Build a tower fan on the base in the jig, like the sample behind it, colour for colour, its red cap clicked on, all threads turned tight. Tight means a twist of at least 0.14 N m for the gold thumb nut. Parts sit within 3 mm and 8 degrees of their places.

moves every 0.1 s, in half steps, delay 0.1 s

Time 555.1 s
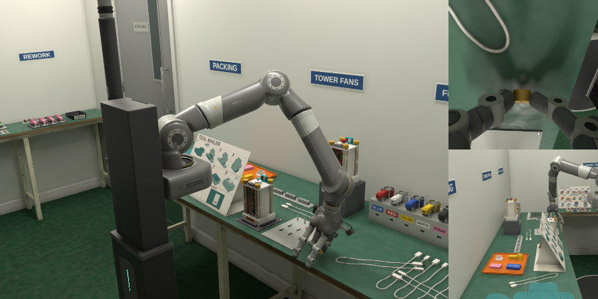C518 R577711607483596520422499437016t500478676i530594676m500517678r470595676e540570642

R501508496530500523500
R503510499530500523500
R503510499530500523500
R501510496530500523500
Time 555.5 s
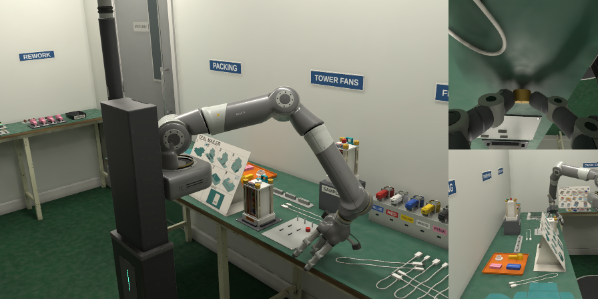C518 R577712607466585541423499437016t500478676i530594676m500517678r470594676e546581625

R501510498528500522500
R502510501523500519500
R502506501517502512500
R500502500511502506500t500507498m500490497
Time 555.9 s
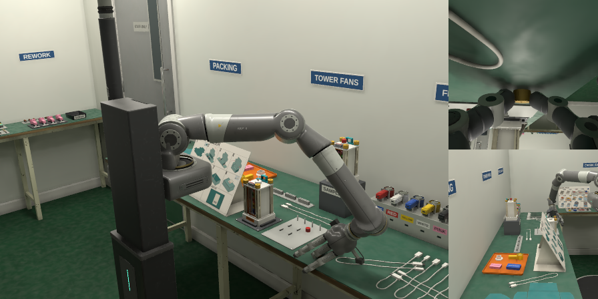C518 R577714607454570555423499436016t500478675i530594676m500517678r470594676e548597610

Rm500491497
R500502500502500501500t500504499i500501500m500495499r500501500
Ri500505498r500505498
R498500499i500507497m500494498r500506497
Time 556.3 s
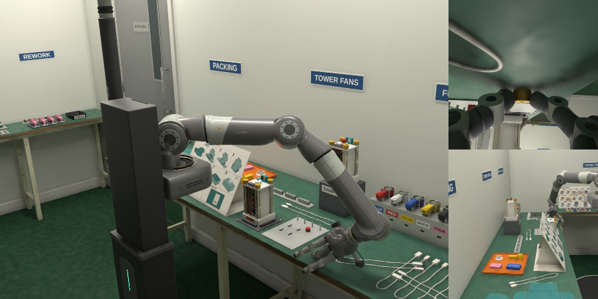C518 R577714607453567558422500437016t500478676i530595676m500517678r470595676e548601606

Rt500503499i500503499m500496498r500503499
Rt500501500i500497501m500499500r500497501
Rt500499500i500495502m500501500
Rt500497500m500502500
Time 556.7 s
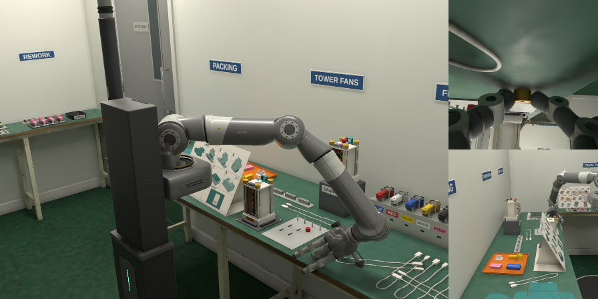C518 R577714607453567558422500437018t500478676i530597675m500519679r470597675e548601606

Rt500496500m500503500
Rt500494500i500505498m500506500r500505498
Rt500494500i500515492r500517491
Rt500495500i500519489m500503499r500520488
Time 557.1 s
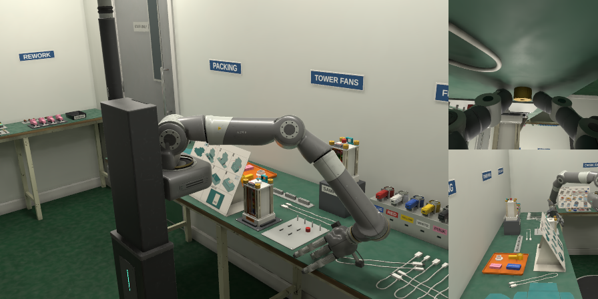C518 R577714607453567558422500437024t500475676i530597675m500522679r470596676e548601606

Rt500496500i500518489r500517489
Ri500515489r500514490
Ri500510492r500510492
hold
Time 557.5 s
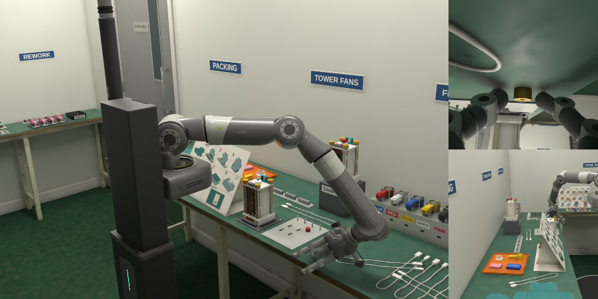C518 R577714607453567558422500437032t500469676i530620661m500525678r470620661e548601606

Ri500503497
Rt500501500
Rr500501499
R500500500498500499500
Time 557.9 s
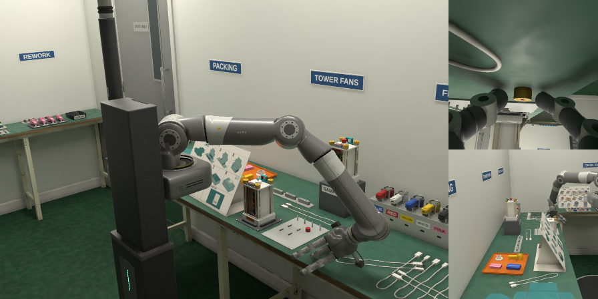C518 R577714607453567558422500437032t500469676i530624657m500525678r470624657e548601606

R499498502493500496500t500501500
R499496504487500489500t500501500
R498496506480500485500t500502500
R496494505475500481500
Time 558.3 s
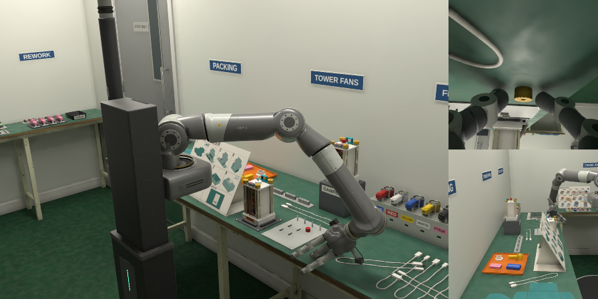C518 R577714607457573553422500437032t500470676i530625657m500525678r470625657e548596610

R496494505473500480500t500503500
R496494505473498480500t500502500
R496494505474498478500
R496494507472500478500
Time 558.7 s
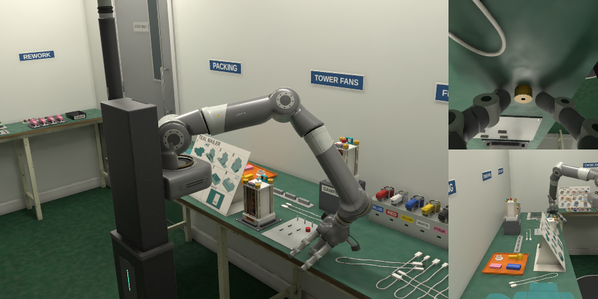C518 R576713608470588537423500437029t500473676i530625657m500525678r470625657e546582624

R496496507472500478500
R497498508474500478500
R496498505473500480500
R496498505473500480500
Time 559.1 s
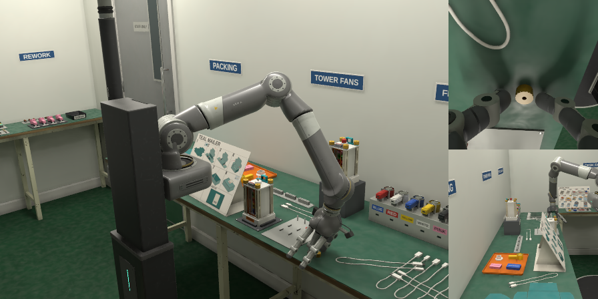C518 R576713609486597519422501437029t500473676i530625657m500525678r470625657e541571639

R496500505475500481500
R496500505480500485500
R499500504486500491500
R499500502491500495500
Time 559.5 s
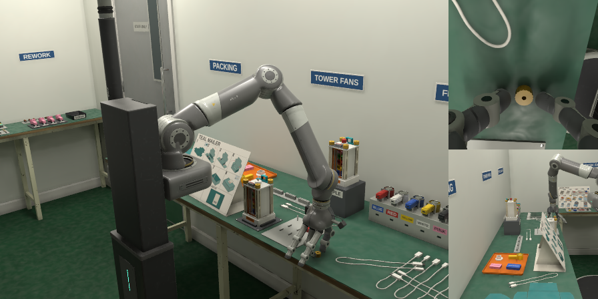C518 R575713609498600502422500437029t500473676i530625657m500525678r470625657e535566652

hold
hold
hold
hold
R498504499
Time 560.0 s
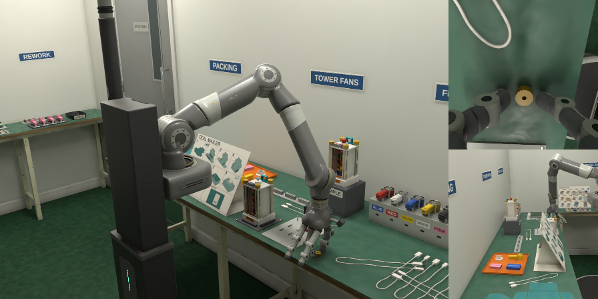C518 R575713609500600500422500437029t500473676i530625657m500525678r470625657e534566655

R496506499
R496504499
R498502499
hold
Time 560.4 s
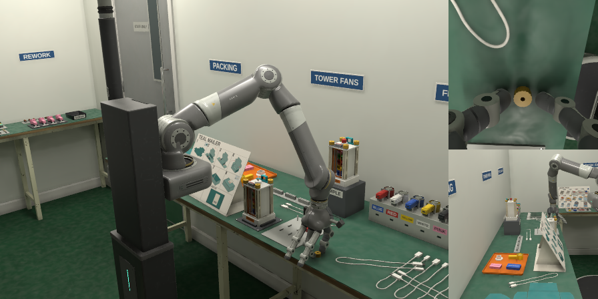C518 R575714609500600500422500437029t500473676i530625657m500525678r470625657e534566654

hold
Rt500503500m500497500
Rt500504500m500496500
Rt500504500
Rt500504500m500496500
Rt500504500m500496500
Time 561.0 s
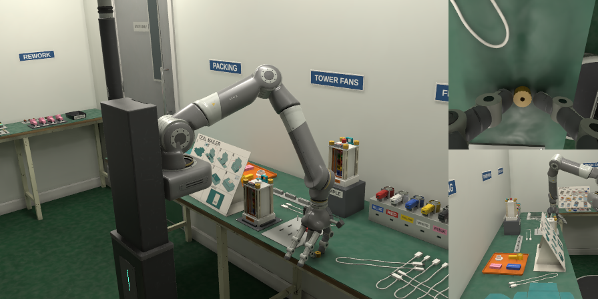C518 R575714609500600500422500437024t500475676i530625657m500522678r470625657e534566654

Rt500504500m500496500
Rt500501500m500498500
Rt500503499i500496503m500494498r500496503
Rt500507497i500493506m500489495r500493506
Rt500508497i500492506m500487495r500492506
Rt500509497i500492506r500492506
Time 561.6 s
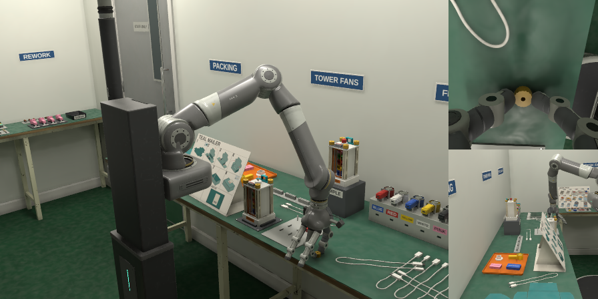C518 R575714609500600500422500437017t500478676i530621660m500519678r470621660e534566654

Ri500492506m500488496r500492506
Ri500492505r500492505
Ri500492505r500492505
Ri500492505r500492505
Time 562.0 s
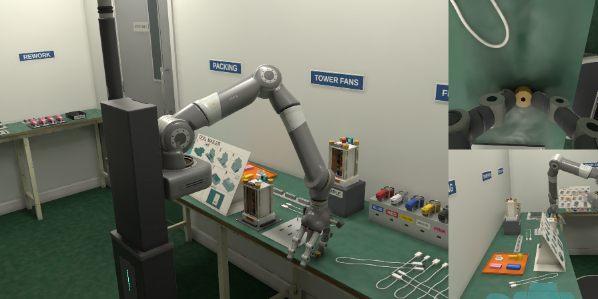C518 R575714609500600500422500437016t500479675i530611667m500519677r470611667e534567654

R500498500i500492505r500492505
R500482500i500492504r500492504
R499464502500498500500i500491504r500492504
R496446505500486500500i500493504r500493504
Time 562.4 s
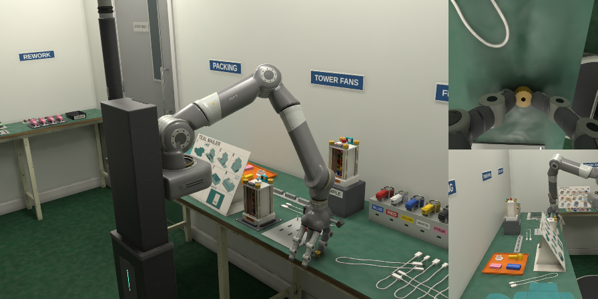C518 R575712609500600500422500437016t500479675i530602673m500519678r470602673e533565654

R494434513500472500500
R485432531500458500500
R476436545500446500500
R474448550500436500500
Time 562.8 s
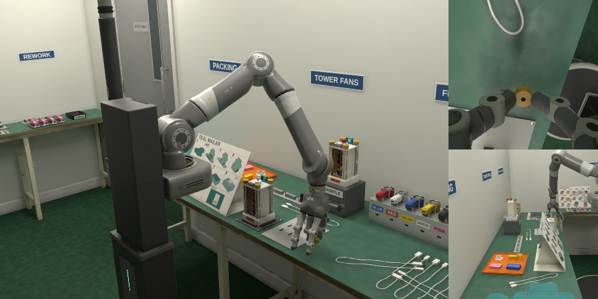C518 R573699613500600500437500423016t500479675i530595676m500519678r470595676e526553655

R474458550499432502500
R474464552501430503500
R470462557501432503500
R467460565500432500500
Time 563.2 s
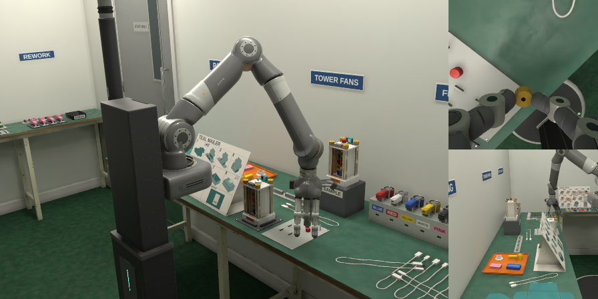C518 R567689624500600500483500401016t500479675i530595677m500519678r470595677e516540655

R464460568500430500500
R463462572499430502500
R463462572499432502500
R462460574501432503500
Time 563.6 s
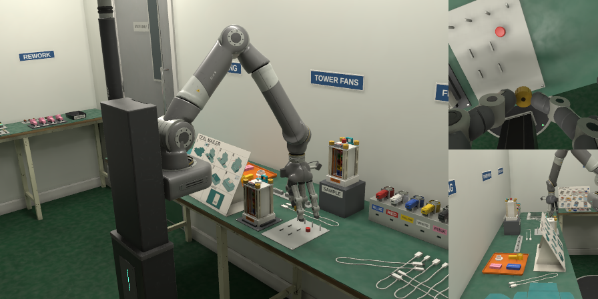C518 R559680639501600500537499407016t500479675i530595677m500519678r470595677e504530655

R460460573501432503500
R463460572500432500500
R463460572500432500500
R460460573501432503500
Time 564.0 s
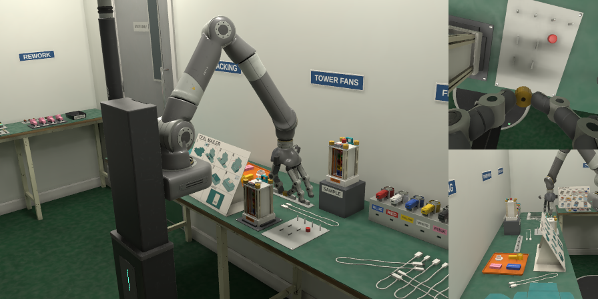C518 R551672653500600500575500434016t500479675i530595677m500519678r470595677e492522654

R463460572501432503500
R464460572499430502500
R463462572499430502500
R465466566500432500500
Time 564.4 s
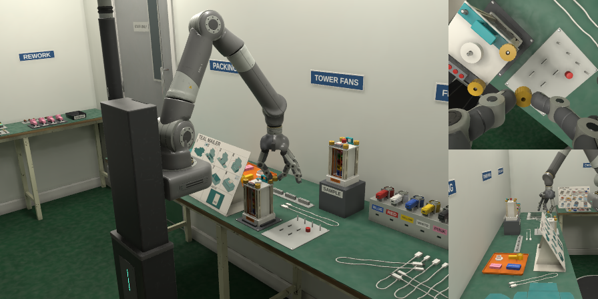C518 R542662671500600500599500488016t500479675i530595677m500519678r470595677e482516651

R469472559500432500500
R473478554499432502500
R474482552501432503500
R473492554501432503500
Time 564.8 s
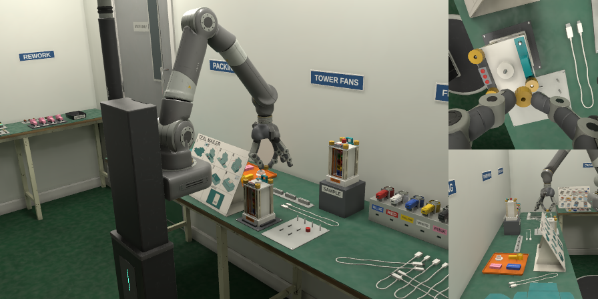C518 R535655685500600499591500541016t500479675i530595677m500519678r470595677e477514649

R474502552500436500500
R478522539500448500500
R488538521502464501500
R498540506502482501500
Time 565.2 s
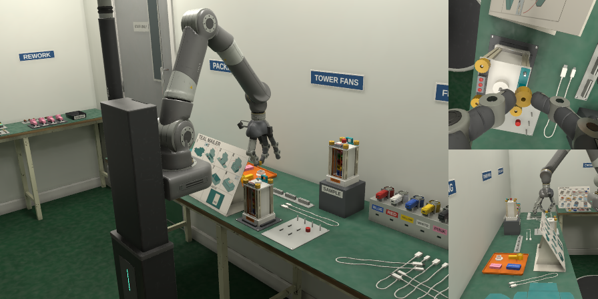C518 R530655695500600499565500576016t500479675i530595677m500519678r470595677e478515651

R500530500
R500516500
R500504500
hold
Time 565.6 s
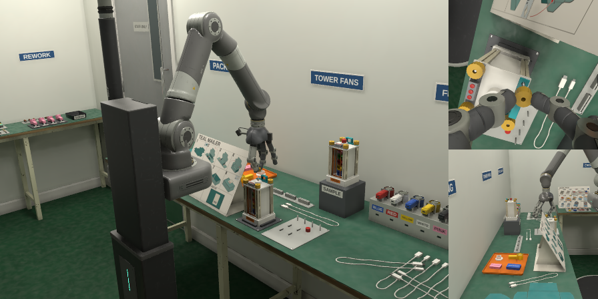C518 R529663697500600500555500583016t500479675i530595677m500519678r470595677e481518655

hold
R500502500
R500506500
R501508498
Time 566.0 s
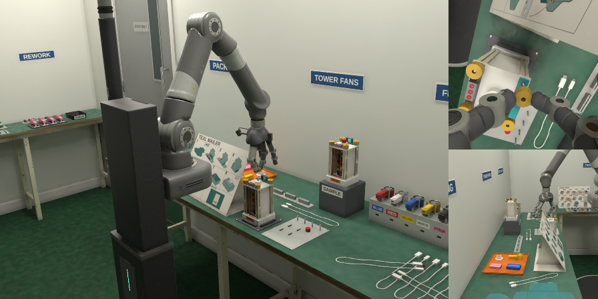C518 R529663697500600500556500583016t500479675i530595677m500519678r470595677e481518655

R499510497
R498510499
R500510500
R500510500
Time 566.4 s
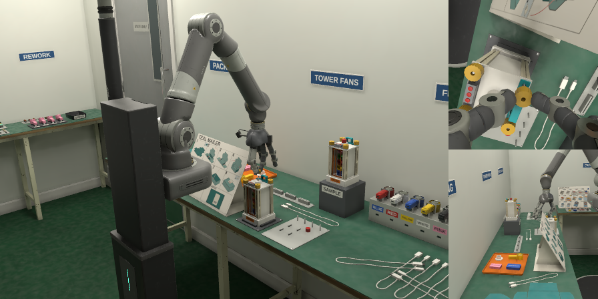C518 R529665696500600500556500583016t500479675i530595677m500519678r470595677e482518656

R500510500
R500510500
R500510500
R500510500
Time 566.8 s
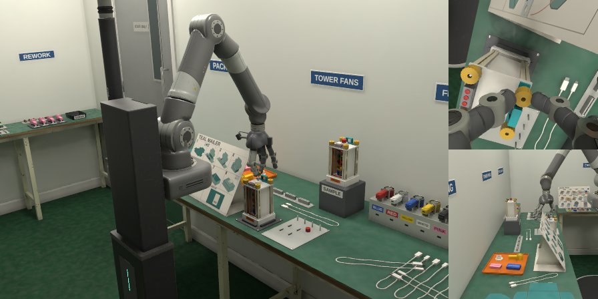C518 R529667697500600500556500583016t500479675i530595677m500519678r470595677e484519657

R501510498
R501508498
R500508500
R500506500
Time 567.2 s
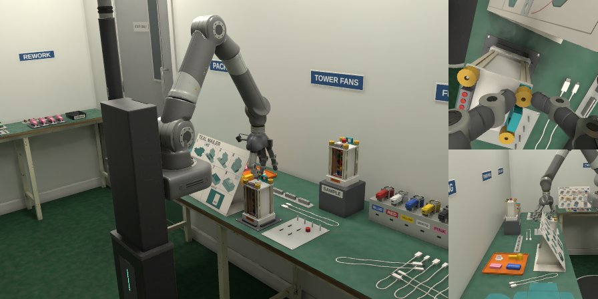C518 R529669696500600500556500583016t500479675i530595677m500519678r470595677e485520658

hold
hold
R500502500500542500500
R500502500500582500500
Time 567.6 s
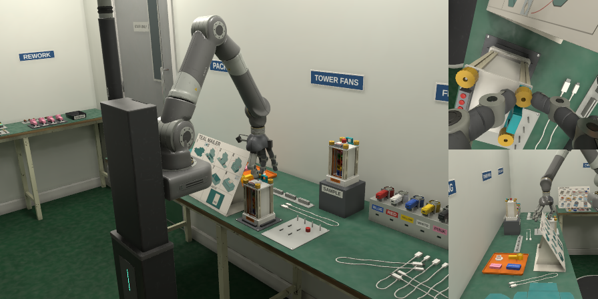C518 R529670697500600500556500583016t500479675i530595677m500519677r470595677e485521658

R500502500498596499500e472506531
R500502500500598500500
R500502500500598500500
R500502500500590500500
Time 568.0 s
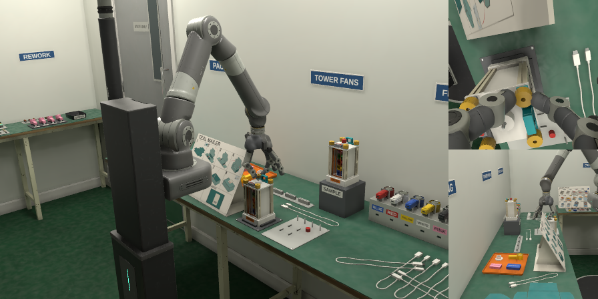C518 R529670697500600500595500530016t500479675i530595677m500519677r470595677e480521663

R500502500500556500500
R500502500500520500500
hold
hold
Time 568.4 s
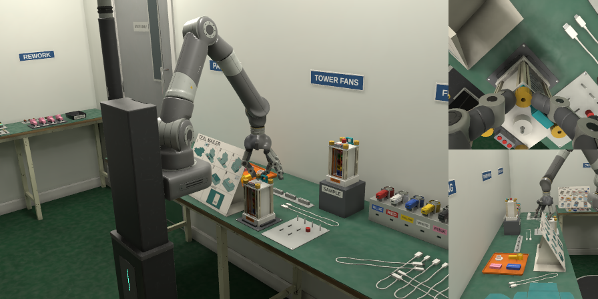C518 R529670697500600500599500487016t500479675i530595677m500519677r470595677e477522666

Rt500504499m500494498
R500500500500494500500t500499500m500499500
R500500500500466500500t500498500m500501500
R500502500500434500500t500498500m500502500
